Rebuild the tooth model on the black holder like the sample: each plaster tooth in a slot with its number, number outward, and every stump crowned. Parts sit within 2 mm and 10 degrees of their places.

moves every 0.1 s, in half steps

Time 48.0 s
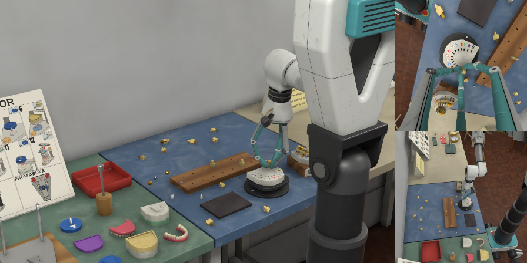C524 R548697637494599509449490585006t500498698i512506699m489507699e633590654

hold
hold
Rt500502499i495499498m505498498
Rt500501500i500499500m500500501
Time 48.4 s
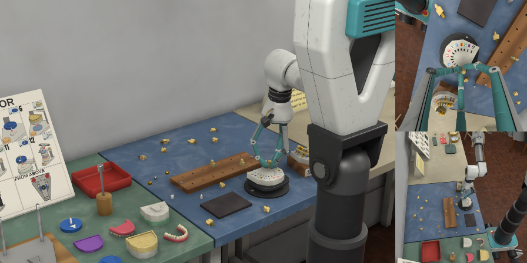C524 R548697637494599509449490585007t500498699i512507699m488506699e633590654

Rt500499500i501500500m499501500
Rt500498500i501501500m499501500
Rt500498500i502502500m499501500
Rt500497500i502502500m498502500
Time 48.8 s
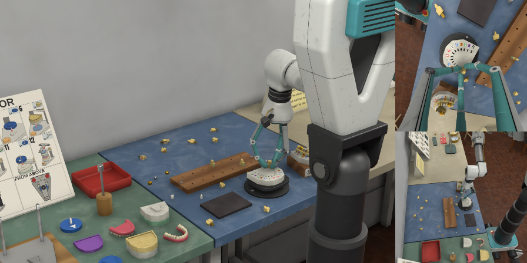C524 R548697637494599509449490585011t500495699i514507699m486507699e633590654

Rt500487500i507505500m493505500
R500498497t500486500i506503500m494504500
Rt500488501i503502500m498501500
Rt500492501i499499500m502499500
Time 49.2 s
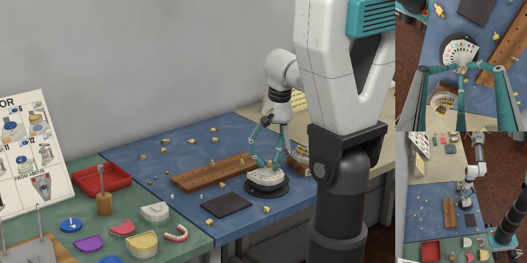C524 R548697637494599509449490585029t500483698i520511699m481511699e633590654

Ri497499500
Rt500495501
Rt500496502
Rt500496502
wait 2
R501492496
